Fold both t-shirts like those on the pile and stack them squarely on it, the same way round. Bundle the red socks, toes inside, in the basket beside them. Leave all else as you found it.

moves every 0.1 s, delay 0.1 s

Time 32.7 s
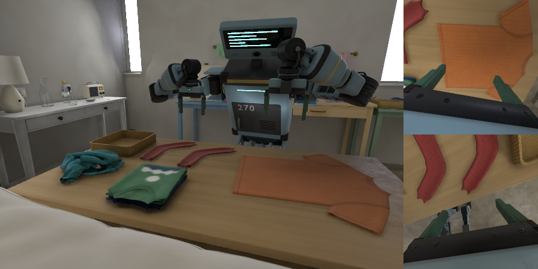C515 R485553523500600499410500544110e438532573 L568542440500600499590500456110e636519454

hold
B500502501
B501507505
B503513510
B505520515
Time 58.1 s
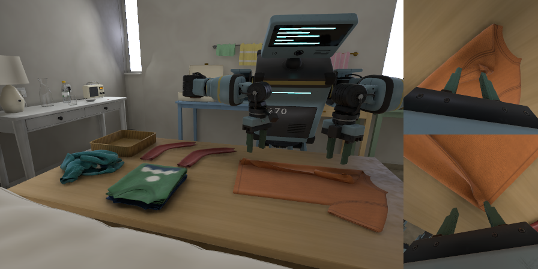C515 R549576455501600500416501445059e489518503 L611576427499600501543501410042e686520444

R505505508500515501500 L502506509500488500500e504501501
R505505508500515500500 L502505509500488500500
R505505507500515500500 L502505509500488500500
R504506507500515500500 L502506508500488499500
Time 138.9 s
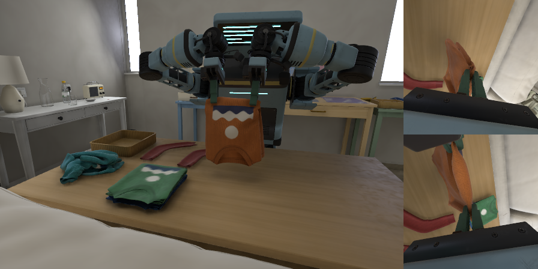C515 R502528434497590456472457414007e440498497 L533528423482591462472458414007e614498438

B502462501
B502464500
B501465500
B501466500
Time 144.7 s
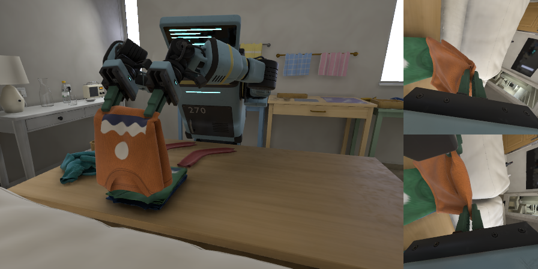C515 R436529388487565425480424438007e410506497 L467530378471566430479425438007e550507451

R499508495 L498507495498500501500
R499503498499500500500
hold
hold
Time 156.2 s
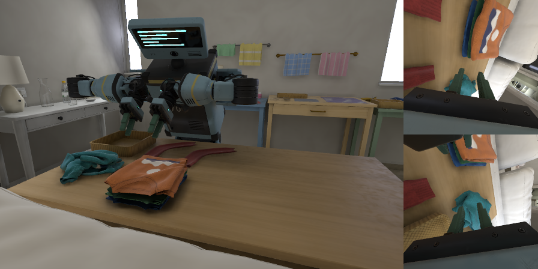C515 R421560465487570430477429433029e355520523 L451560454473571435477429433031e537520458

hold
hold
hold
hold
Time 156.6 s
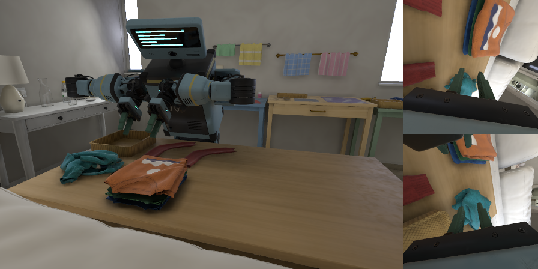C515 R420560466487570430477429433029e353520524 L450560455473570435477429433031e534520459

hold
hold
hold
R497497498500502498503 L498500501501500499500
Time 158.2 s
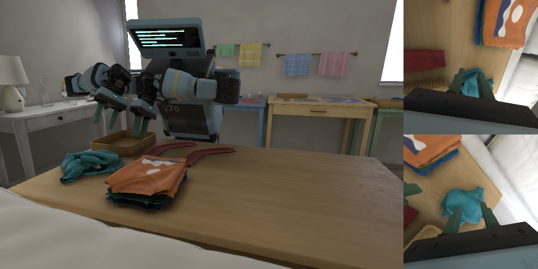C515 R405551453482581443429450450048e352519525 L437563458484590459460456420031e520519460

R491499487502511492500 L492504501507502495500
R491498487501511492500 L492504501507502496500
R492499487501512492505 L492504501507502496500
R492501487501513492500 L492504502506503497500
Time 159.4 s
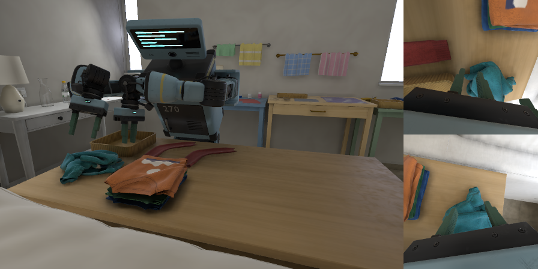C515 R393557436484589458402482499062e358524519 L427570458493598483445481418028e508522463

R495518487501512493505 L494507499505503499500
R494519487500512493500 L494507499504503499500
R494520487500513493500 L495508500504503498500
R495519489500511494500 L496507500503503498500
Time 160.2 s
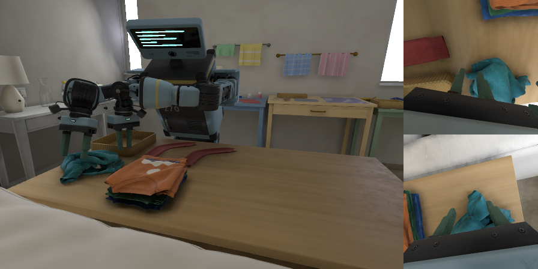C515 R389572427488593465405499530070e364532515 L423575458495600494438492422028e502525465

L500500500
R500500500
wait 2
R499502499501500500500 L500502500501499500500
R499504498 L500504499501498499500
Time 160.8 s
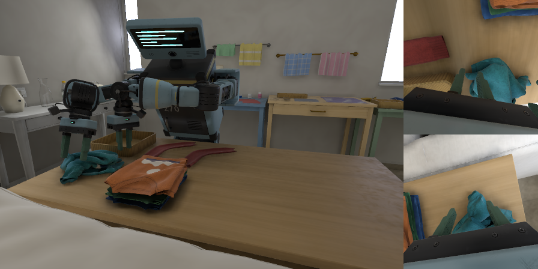C515 R389573427488593465405500531070e365532514 L423575458495600494439493421028e502526465

R499505497502500499500 L500506499501497499500
R498505497502500499500 L499506499500496500500
R499504498502500499500 L499505499500496500500
R499504498502500499500 L499504499501497499500
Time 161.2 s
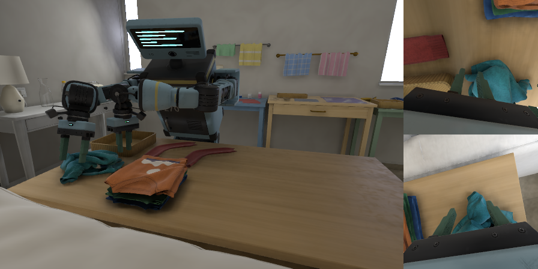C515 R389575425489594467405500531070e366533514 L423577458496600495442494419028e501527465

R499504498502500499500 L500505500501497499500
R499505498502500499500 L500505500501497500500
R499505498502500500500 L499505499500497500503
R499505498502500500500 L499505499500497500500
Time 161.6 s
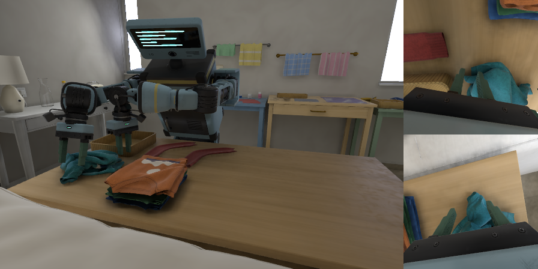C515 R388577425491595470405500531070e368533513 L423579457497600496446495416028e501528465

R499505498502500499500 L499505500501497500500
R499505498502500499500 L500505499501497500500
R499505498502500500500 L499504499500497499500
R499505499502500500500 L499504499500497499500
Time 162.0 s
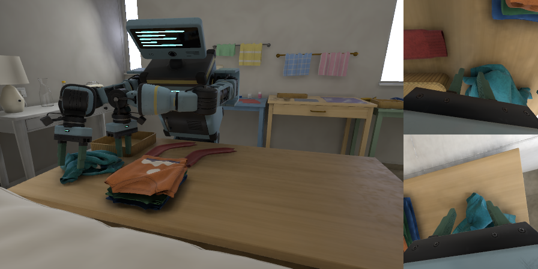C515 R388579424492596473405500531070e370533511 L423582457498600497450496413031e500529466

R499505499502500499500 L499504499501497500500
R499505499 L499505499501497500500
R500505498501500500500 L499505499500498500500
R499505498501500500500 L499504500
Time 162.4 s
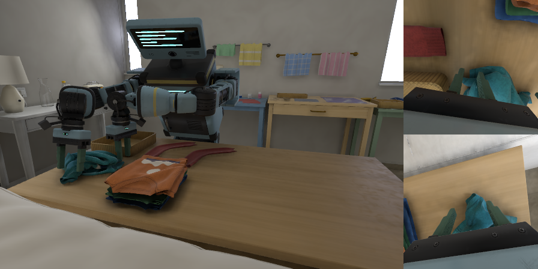C515 R387582423492597476405500531070e373534510 L422584457499600498454497411031e499531466

R500505499 L500504500500498500500
R500506499501500500500 L499505500
R499506499 L499505499500498500500
R499506499501500499500 L499504499
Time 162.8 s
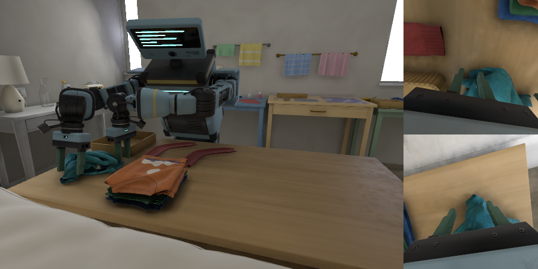C515 R387584423492597478405500531070e374535509 L422586456499600497456497410031e499532467

R499506499 L499504499500498500500
R500505499501500500500 L499504500
R500505500501500500500 L499504500500498500500
R500505500501500500500 L499503499
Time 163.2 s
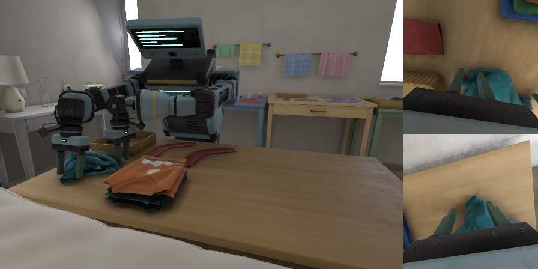C515 R387586422493597479405500531070e375535509 L422587456499600498459497409031e498532467

R500505499501500500500 L499503499501499500500
hold
hold
hold
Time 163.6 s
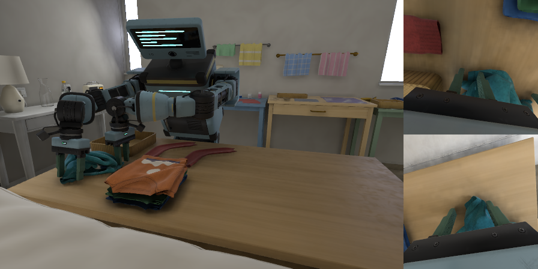C515 R387588422493598480405500531070e377536508 L421589456499600498460498408031e498533467

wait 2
R500501500 L500501500
R500502500 L500502500
L500502500
R500502499 L500502500
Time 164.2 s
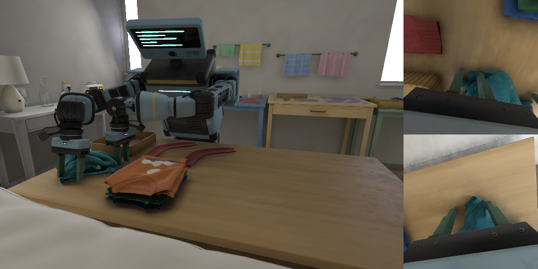C515 R387589422493598480405500531070e377536508 L421589456499600498460498408031e498533467

R500502499 L500502500
L500502500
R500501500
hold
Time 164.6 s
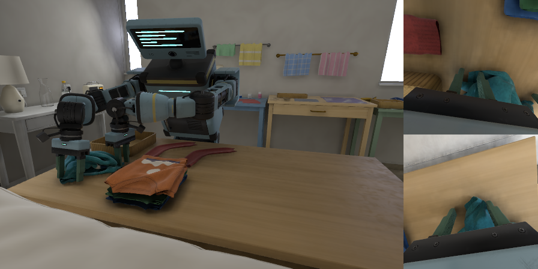C515 R387589422493598480405500531070e377536508 L421590456499600498460498408031e498534467

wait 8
R500501500 L500501500
R500502499 L500502500
R499502499500500500491 L500502500500500500496
L500502499
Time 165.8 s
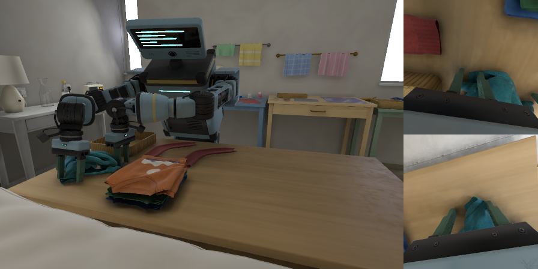C515 R387590422493598480405500531070e377536508 L421590456499600498460498408031e498534467

R500501500500500500489 L499502499500500500496
L499502499
R500501500500500500492 L499502499500500499496
L499502498
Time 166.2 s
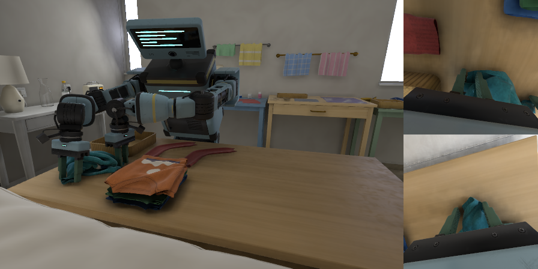C515 R387590422493598480405500531052e377537508 L421590455499600498460498408023e497534468

R500501500500500500490 L500502498500500500494
L500501498
R500502499500500499490 L500502499500500500497
R500502499500500499490 L499502498
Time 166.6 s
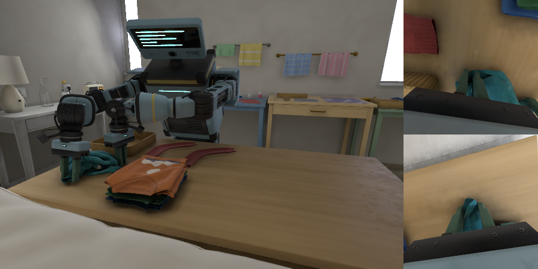C515 R387590422493598480405500531034e377537508 L421590455499600498460497408013e497534468

R500502500500500500490 L499502498501500500497
R500502500500500500490
R500502500500500500490 L500502499500500500497
L499502498
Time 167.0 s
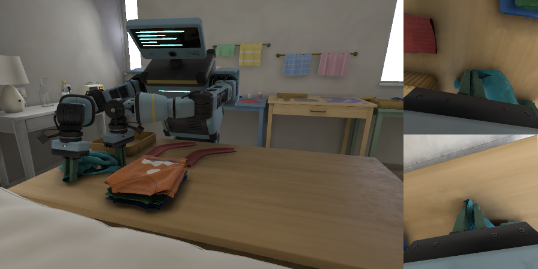C515 R387590422493598480405500531015e377537508 L420590454499600498460498408005e497534468

R500502500501500500495 L499502498
R500502500501500500495 L499502498
R500503499 L499502497
hold
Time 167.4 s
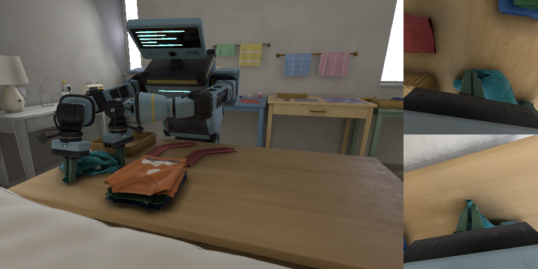C515 R387590422493598480405500531006e378537508 L420590453499600498460498408002e496534468

R500502500 L500501499
hold
L500502499
L500502500
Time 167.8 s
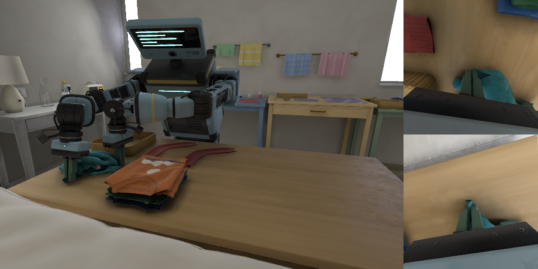C515 R387590422493598480405500531006e378537508 L420590453499600498460497408002e496534468

hold
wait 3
R500497500499499500500 L500497500
R500491501 L500491500499500500500
R499483502499498501500 L500483499498500500500
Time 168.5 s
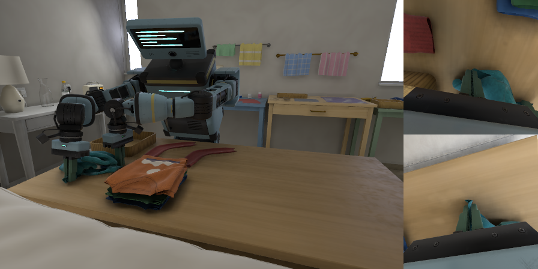C515 R387590422493598480405500531006e377537508 L420589453499600498460497408002e496534468

R498476503498497501500 L500477499497500500500
R498474504498497501500 L500474499497500501500
R498475505498497502500 L500475499497500501500
R498475505498497502500 L501475498498499500500
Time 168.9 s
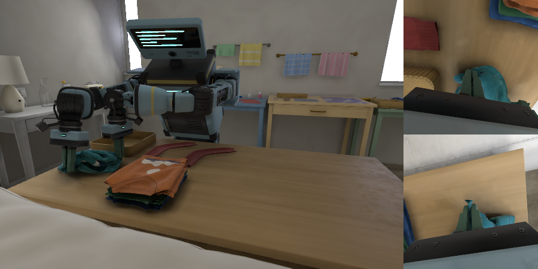C515 R386581423493597477404499527006e373534510 L420580453498600494460493408002e497529467

R497475506498496501500 L501476498498499500500
R498476507498495502500 L501476498496500501500e504483498
R497477507497494503500e487488507 L502477497494500502500
R497477509497493504500 L502477497494499502500
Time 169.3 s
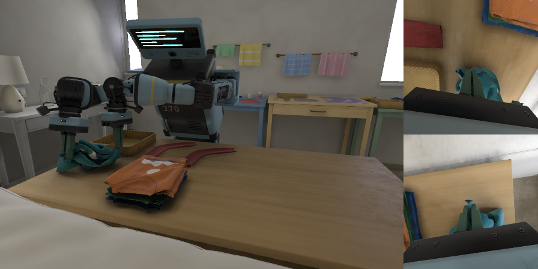C515 R385570425491596473402497522006e368530512 L420570452497599489461489409002e498523467

R496478510497493504500 L502477497494499502500
R496478511497493504500 L502478497494499502500
R496478512497493504500 L502478496493499503500
R495478513497493504500 L503478496493498503500
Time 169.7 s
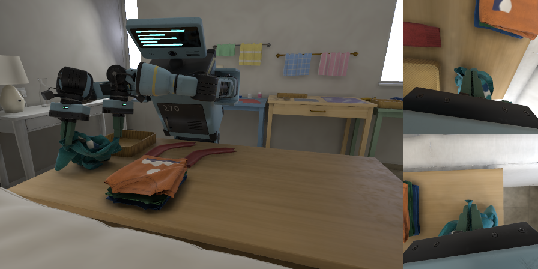C515 R384560430489594467401492512006e362526516 L421559450494598480463479410002e500517466

R494478513497493504500 L503477496494499502500
R495478512497493504500 L503478496494499502500
R495478512497493504500 L504478495493499502500
R495478512497493504500 L504478495493499502500
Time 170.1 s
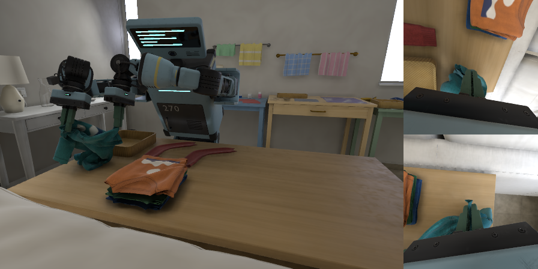C515 R381550435487591461401486502006e356523521 L422550449490595470466469411002e503512465

R495477512497493504500 L503477495494499502500
R495478512497493505500e489489512 L503477496494499502500
R495478511496493505500 L504477495493499503500
R495477510496493506500 L504478495493499503500
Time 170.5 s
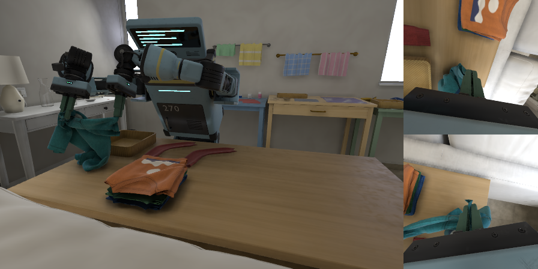C515 R379540441485588455402479492006e351519526 L424540447488591461468459414002e505506465

R495477510497493506500 L504478495494499503500
R495477510497494506500 L504477494493499502500e505486502
R495477510497494506500 L504477494493499502500e508486502
R495476510496494506500 L504476495493499503500e507487502
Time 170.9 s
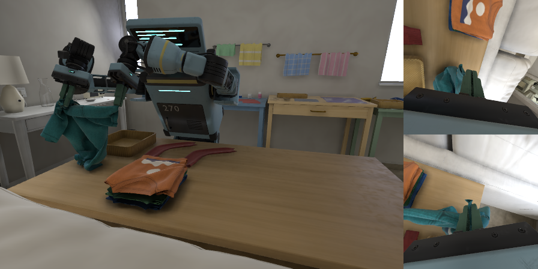C515 R377528446482583448406469483006e347514531 L426528444484585450472448419002e509500466

R495477509496493506500 L504476495494500503500e508487502
R495477509496493506500 L505477494494500502500e508488502
R495477509497494506500 L505477494493499502500
R495480508497495505500 L504480495494499502500
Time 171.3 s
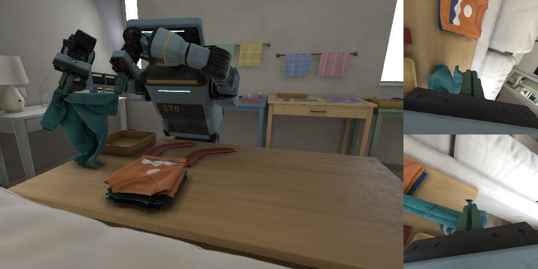C515 R375519449480579442411461477006e345511535 L427519442481580444474441424002e511495466

R495483507497495504500 L504483495495499502500
R497488505498496503500 L503488496496499502500
R498492503499498503500 L502492498497500501500
R499496501 L501496499
